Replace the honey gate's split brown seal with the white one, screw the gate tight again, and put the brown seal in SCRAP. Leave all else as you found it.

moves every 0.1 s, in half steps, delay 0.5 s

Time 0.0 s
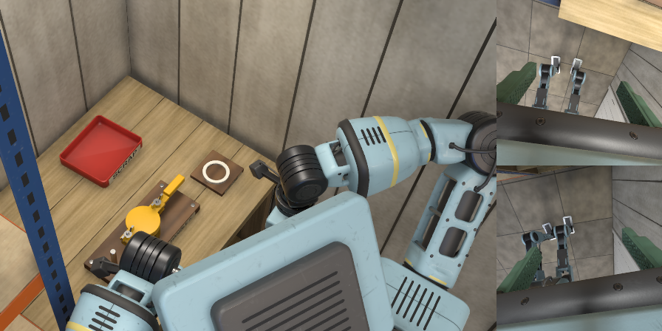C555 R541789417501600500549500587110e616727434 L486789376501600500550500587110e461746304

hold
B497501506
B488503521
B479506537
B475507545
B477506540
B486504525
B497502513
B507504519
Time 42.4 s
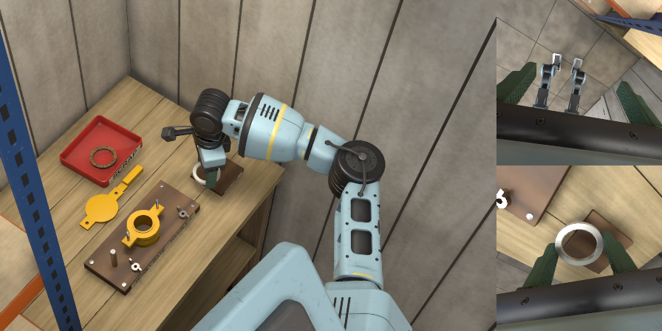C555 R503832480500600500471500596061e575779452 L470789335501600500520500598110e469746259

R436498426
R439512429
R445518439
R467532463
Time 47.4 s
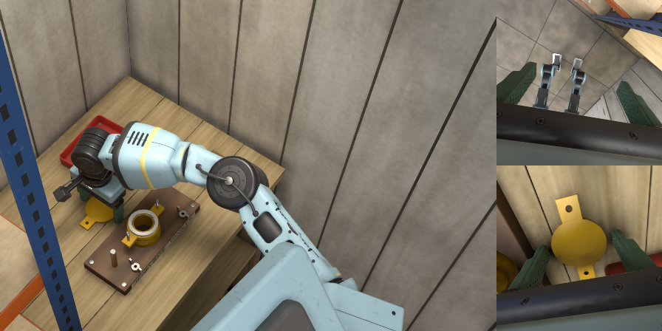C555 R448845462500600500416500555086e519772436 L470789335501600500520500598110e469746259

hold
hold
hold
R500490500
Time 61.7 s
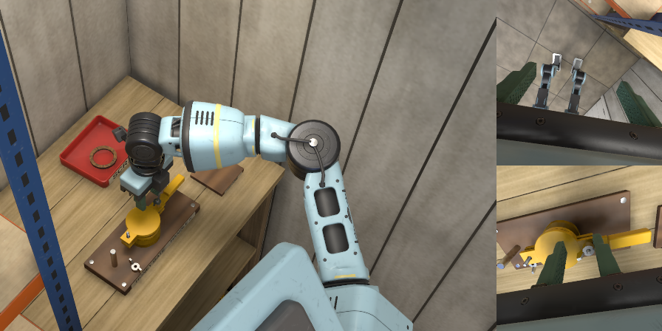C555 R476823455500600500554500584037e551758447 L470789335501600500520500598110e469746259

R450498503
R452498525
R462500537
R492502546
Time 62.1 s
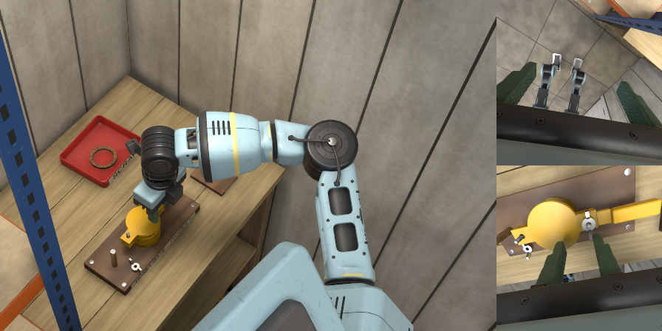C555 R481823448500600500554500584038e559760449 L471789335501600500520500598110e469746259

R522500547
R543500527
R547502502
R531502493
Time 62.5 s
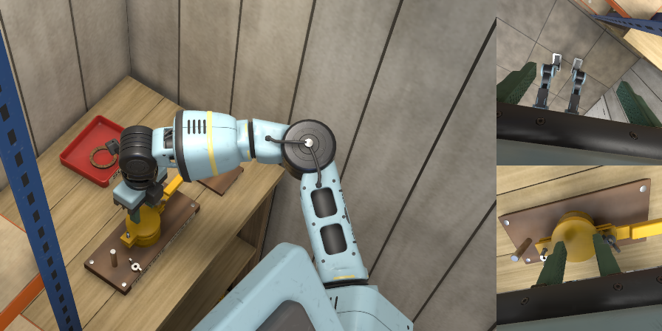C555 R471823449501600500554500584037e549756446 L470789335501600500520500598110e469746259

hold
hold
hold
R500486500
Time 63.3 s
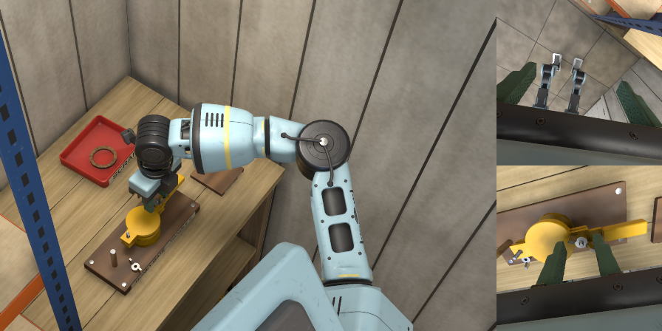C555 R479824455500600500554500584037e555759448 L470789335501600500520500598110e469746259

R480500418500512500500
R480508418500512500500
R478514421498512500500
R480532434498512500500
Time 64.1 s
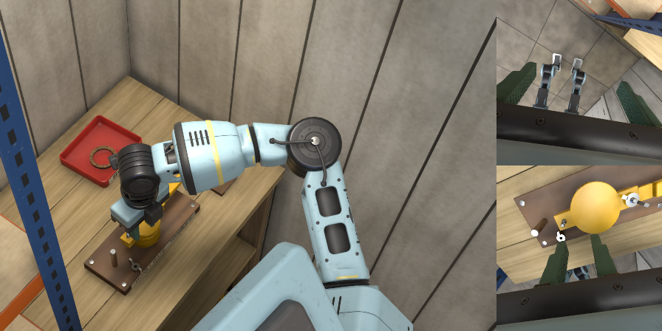C555 R473819433500600501563499577032e550753445 L470789335501600500520500598110e469746259

hold
R500500500
hold
R500504502
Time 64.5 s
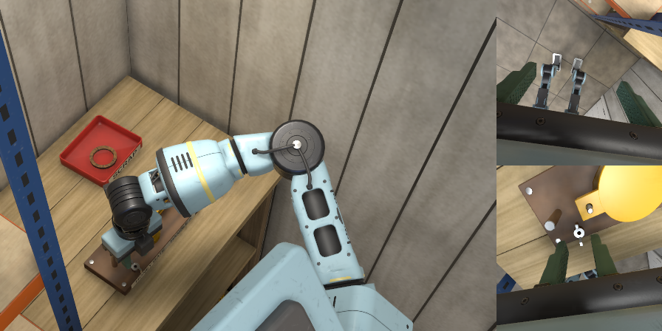C555 R471830424501600500568499573032e543753443 L470789335501600500520500598110e469746259

R500522502
R500542500
R500536500
R498518500
hold
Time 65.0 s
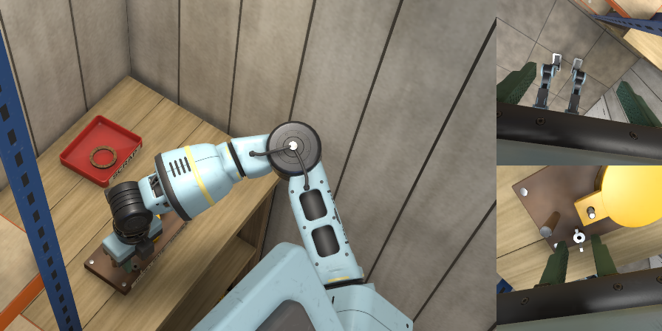C555 R471833424500600500568500573032e542754443 L470789335501600500520500598110e469746259

hold
R500500500500500500468
hold
hold
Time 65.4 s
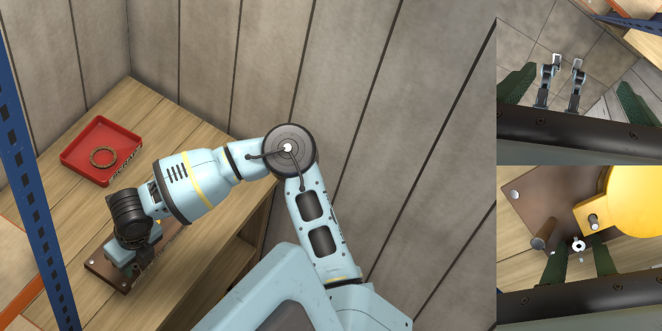C555 R471839424500600500568500573032e540756443 L470789335501600500520500598110e469746259

hold
hold
hold
R500490500
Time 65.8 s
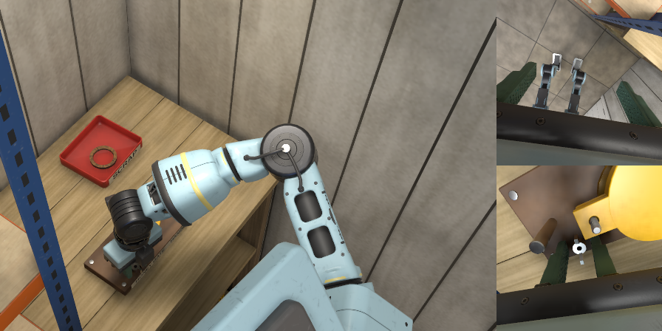C555 R471840424500600500568500573024e540756443 L470789335501600500520500598110e469746259

R500476502500496500500
R499446506500476500500
R496418513500456500500
R490410526500446500500
R487424539500444500500
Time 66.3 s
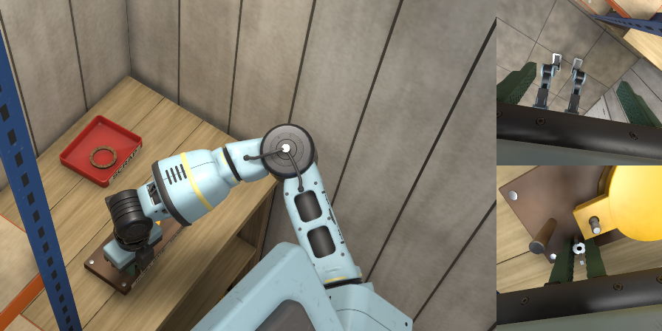C555 R471840424500600500568500573016e540756443 L470789335501600500520500598110e469746259

R483464544500452500500
R483504542500464500500
R488516526502480500500
hold
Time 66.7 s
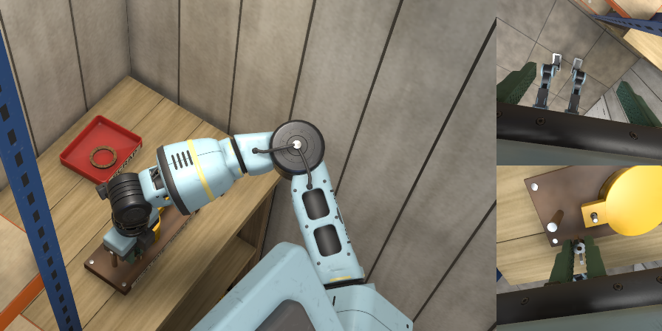C555 R470826426500600500550500587016e543753443 L470789335501600500520500598110e469746259

hold
hold
R500506500500514500500
R500512500500528500500
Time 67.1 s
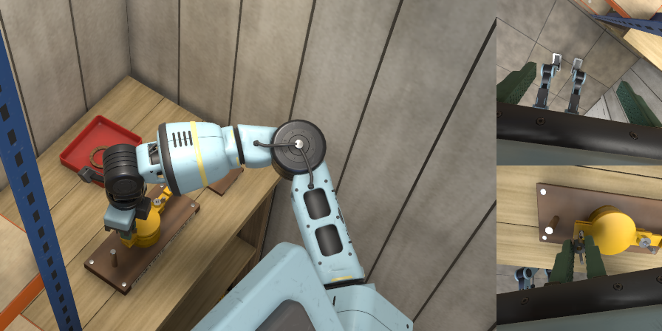C555 R467820435500600499520501598016e543753443 L470789335501600500520500598110e469746259

R500510500498534500500
R500506500498534500500
R500506500500534500500e498502500
R500506500500530500500
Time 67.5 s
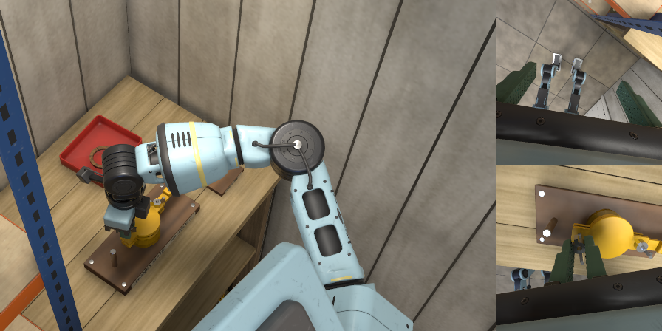C555 R466821435500600500520500598016e543753443 L470789335501600500520500598110e469746259

R500506500500518500500
hold
hold
hold
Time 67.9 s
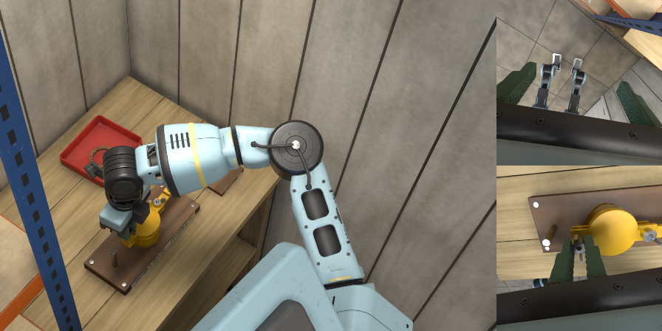C555 R466823435500600500544500590016e542753443 L470789335501600500520500598110e469746259

R500508500
R500516500
R500514500
R500506500500502500512
hold
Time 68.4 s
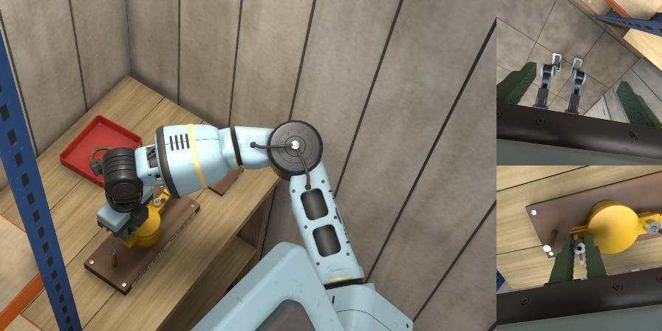C555 R466824435500600500554500584016e542753443 L470789335501600500520500598110e469746259

R500500500500500500500
R500500500
R498498502500500500509
R487486520
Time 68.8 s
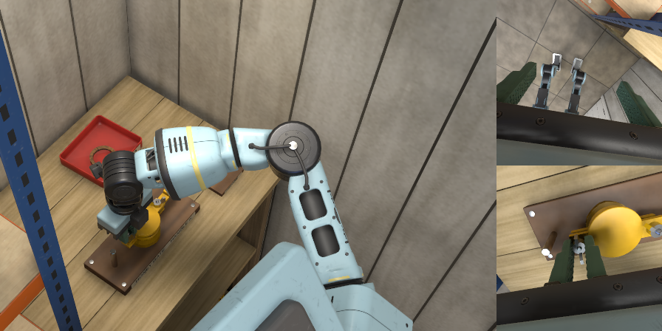C555 R466826435500600500554500584016e542754443 L470789335501600500520500598110e469746259

R479476540
R496482549
R522494545
R541500523500500500500
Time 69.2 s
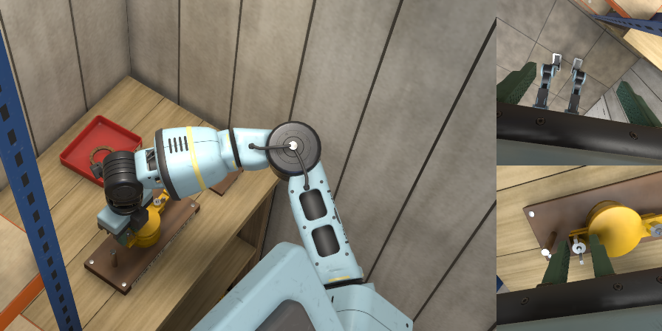C555 R466826435500600500554500584035e542754443 L470789335501600500520500598110e469746259

R550502497
R546502476
R536500463
R508500454
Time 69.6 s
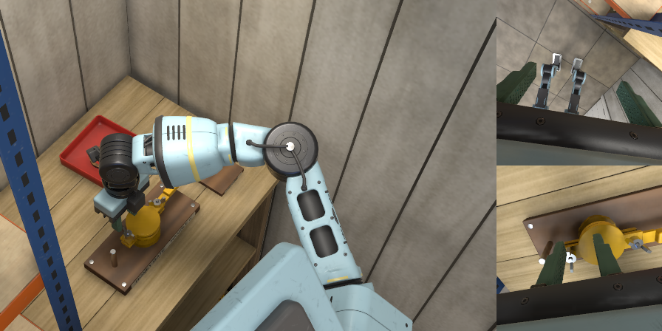C555 R465823443500600500554500584037e540754443 L470789335501600500520500598110e469746259

R480500455
R459500477
R450498503
R454500524
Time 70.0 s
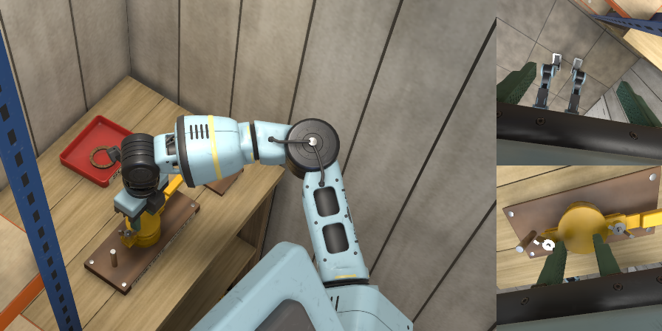C555 R474823442500600500554500584037e550756446 L470789335501600500520500598110e469746259

R462500537
R490500546
R520500545
R543502523
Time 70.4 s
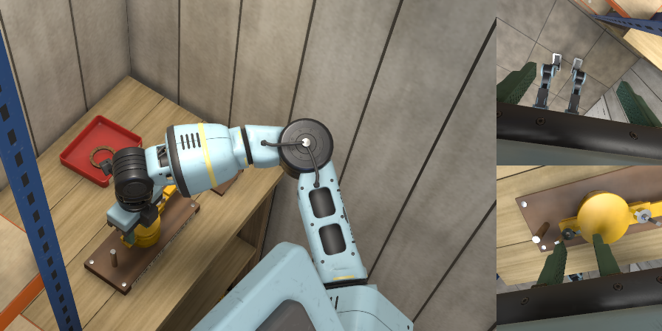C555 R470823436500600500554500584037e547754444 L470789335501600500520500598110e469746259

R550502495
R546500476e546512516
R536500463e535512512
R509500456
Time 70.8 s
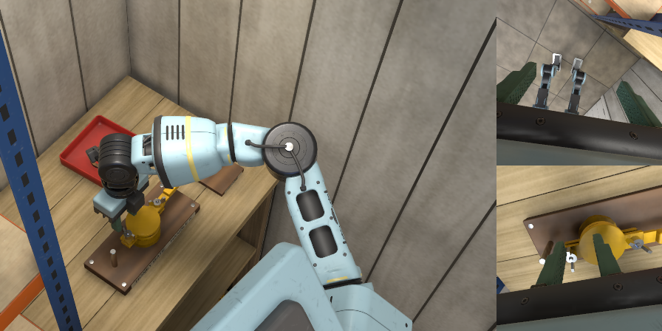C555 R465823443500600500554500584038e540754442 L470789335501600500520500598110e469746259

R480500455
R459500475
R451500500
R454500524
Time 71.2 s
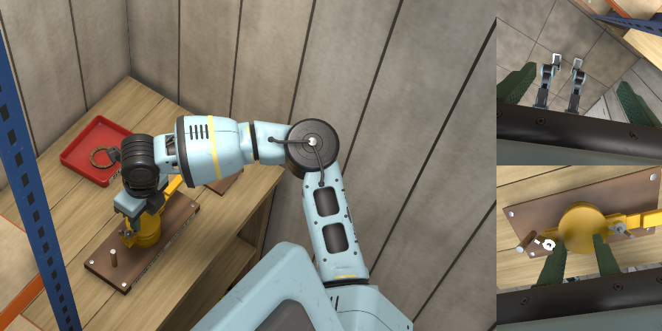C555 R474823442500600500554500584037e550756446 L470789335501600500520500598110e469746259

R462500539
R490500546
R520500545
R541500525
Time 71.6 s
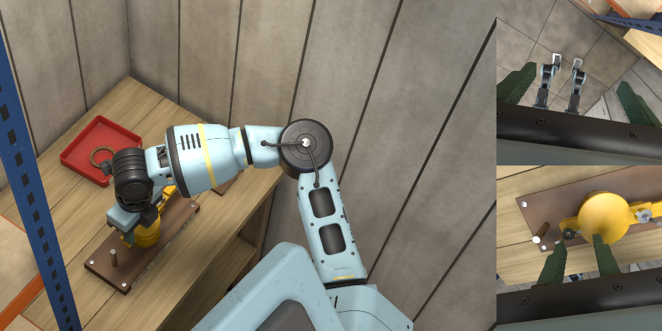C555 R470823436500600500554500584036e546754445 L470789335501600500520500598110e469746259

R550502497
R548502473
R538502461
R509500456
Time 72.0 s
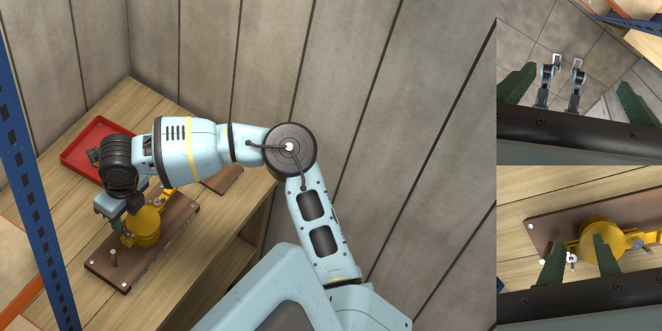C555 R464823443500600500554500584038e540754443 L470789335501600500520500598110e469746259

R478500457
R457498475
R451498500
R454498524
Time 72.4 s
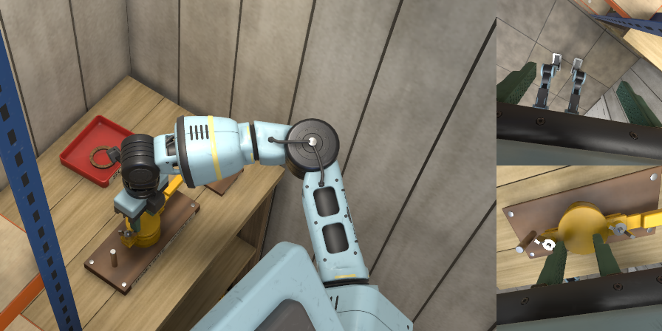C555 R474823442500600500554500584037e550756446 L470789335501600500520500598110e469746259

R462500539
R490502546
R520502545
R541500523
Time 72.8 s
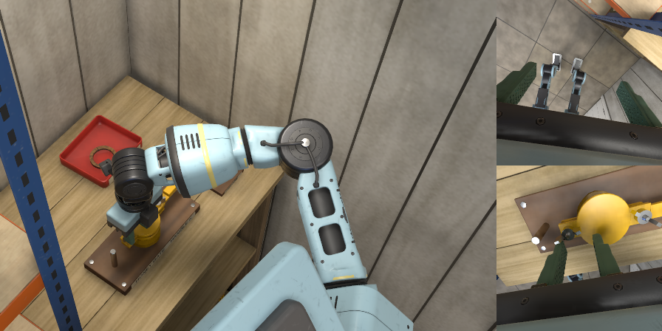C555 R470823436500600500554500584037e546754444 L470789335501600500520500598110e469746259

R550502495
R548502473
R538502463
R508500454
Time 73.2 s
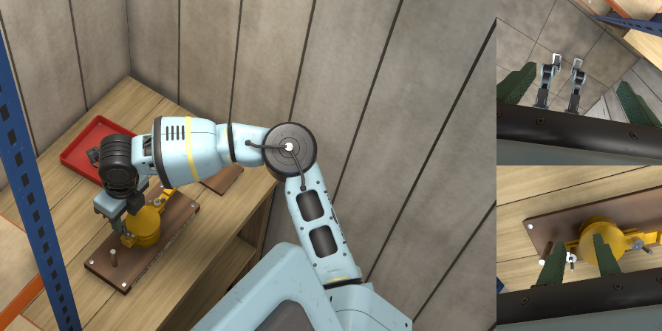C555 R465823443500600500554500584038e540754442 L470789335501600500520500598110e469746259

R478500455e474490490
R457500475e457490485
R453500498500498500500
R466502504500484500500
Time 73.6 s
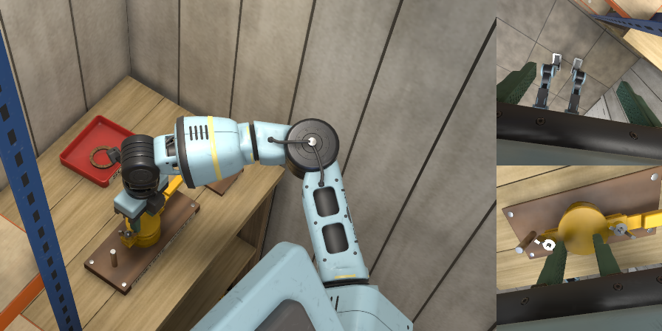C555 R474824442500600500554500584037e550756446 L470789335501600500520500598110e469746259

R484506501500468500494
R496512499500462500500
R500516500500464500500
R502512500500478500500
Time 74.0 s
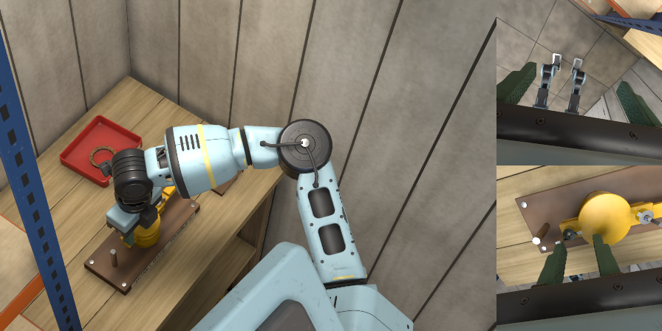C555 R470824435500600500554499584037e546755445 L470789335501600500520500598110e469746259

hold
hold
R500500500500500500469
hold
